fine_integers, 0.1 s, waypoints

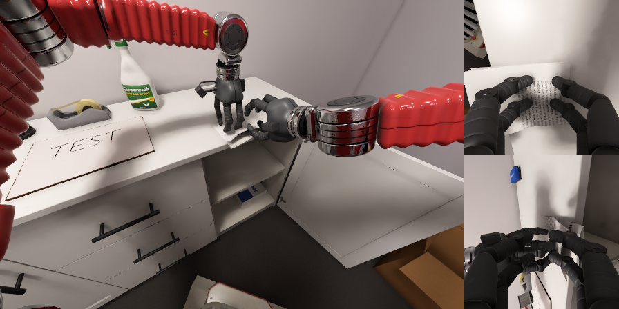R 574 67 890, 64 64 -42, -30 -30 -91, 20, tips 19 -18 147, 18 18 146, -18 19 147, -18 -18 147. L 605 154 837, 3 2 -100, 76 65 4, 25, tips 18 21 146, 18 -20 146, -18 -21 146, -18 20 146. Head 16 44. Camera 191 22 1119, 69 20 -70, 28 -96 0
57429,6666,88987,-18863,7844,-4987,2030,1850,-1825,14673,1842,1805,14624,-1842,1853,14696,-1842,-1783,14653,60501,15424,83652,13129,28356,523,2530,1843,2112,14619,1842,-2018,14646,-1842,-2072,14597,-1842,2044,14648,2789,7691

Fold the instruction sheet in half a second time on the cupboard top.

56214,8285,88595,-18452,7675,-5113,2065,1837,-1881,14689,1842,1905,14629,-1842,1839,14698,-1842,-1908,14651,60382,15290,83611,13117,28361,547,2624,1843,2102,14614,1842,-2045,14690,-1842,-2068,14745,-1842,2032,14629,2895,7777
